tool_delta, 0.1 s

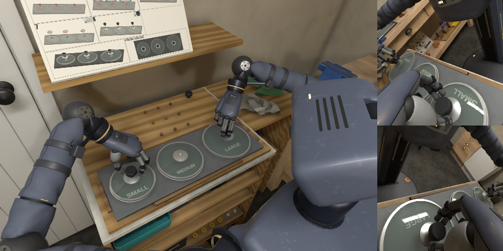R 174 584 618, 0 100 0, -40 0 -92, 37, tips 15 21 125, 24 72 126, 6 73 126, -10 40 66, -22 39 59. L -141 583 425, 2 100 -6, -100 2 -6, 36, tips 15 -21 124, 24 -72 126, 6 -72 126, -10 -40 64, -22 -40 57. Base. Camera 671, 4 68 73, 100 -5 0

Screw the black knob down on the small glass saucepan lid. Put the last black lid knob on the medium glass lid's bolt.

R499499486500500501504t500498500i500503500m500502500l500500500 L501500500501499453499t500500500i500500500m500500500r500500500l500500501 B500500500
